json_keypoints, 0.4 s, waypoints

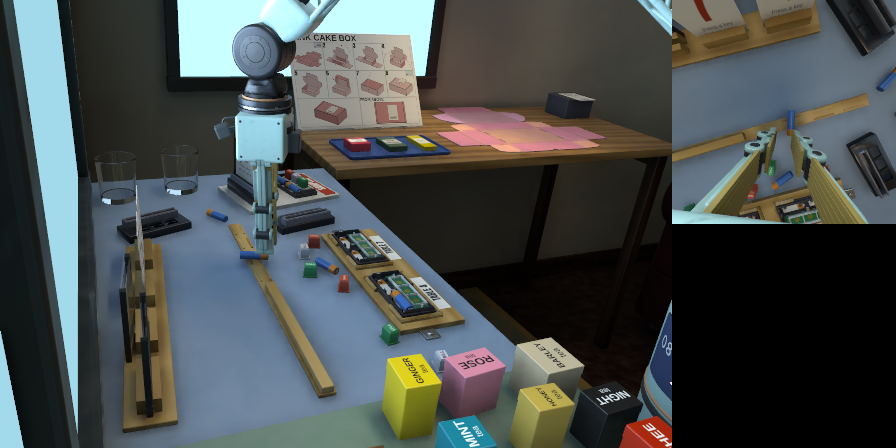R 823 -234 926, -3 1 -100, -10 -99 -1, 29. Base. Camera 771 753 1402, -7 -91 -41, -100 5 7
{"arm": {"points": [826.0, -234.9, 1046.0, 825.4, -209.3, 926.2, 820.4, -258.0, 925.9]}, "base": [0.0, 0.0, 0.000]}

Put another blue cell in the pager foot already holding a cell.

{"arm": {"points": [845.4, -246.9, 1043.0, 845.4, -222.4, 923.0, 845.4, -271.4, 923.0]}, "base": [0.0, -0.1, 0.000]}
